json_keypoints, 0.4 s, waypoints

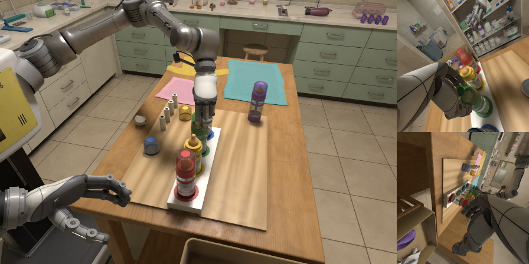R 622 -161 1055, 90 11 -42, -20 97 -16, 78, tips 11 4 134, 24 98 135, 6 98 135, -12 99 132. L 672 235 1030, 1 0 -100, -39 92 -1, 46, tips 13 -17 134, 25 -80 135, 6 -78 134, -12 -47 60. Base. Camera 858 -358 1499, -24 73 -64, 94 33 2
{"right": {"points": [514.0, -174.9, 1105.5, 631.7, -208.9, 1062.9, 612.4, -113.7, 1047.2], "thumb": [11.0, 3.9, 133.6], "index": [24.3, 98.4, 135.3], "middle": [6.3, 98.3, 135.2], "ring": [-11.7, 98.6, 131.6]}, "left": {"points": [670.7, 236.0, 1150.2, 659.7, 265.7, 1029.9, 685.2, 205.2, 1030.5], "thumb": [13.2, -17.5, 133.5], "index": [25.1, -80.4, 134.8], "middle": [5.9, -78.5, 134.2], "ring": [-11.5, -46.9, 60.2]}, "base": [0.0, 0.0, 0.000]}

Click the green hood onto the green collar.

{"right": {"points": [516.5, -174.4, 1104.6, 634.0, -208.3, 1061.7, 614.8, -113.4, 1046.1], "thumb": [10.9, 4.2, 133.6], "index": [24.4, 98.7, 135.3], "middle": [6.2, 98.4, 135.7], "ring": [-11.6, 99.1, 131.6]}, "left": {"points": [672.3, 236.9, 1143.9, 662.6, 260.0, 1023.9, 682.2, 213.3, 1024.0], "thumb": [17.3, -58.7, 121.3], "index": [23.1, -60.3, 130.4], "middle": [5.9, -61.3, 129.1], "ring": [-11.0, -46.3, 60.3]}}
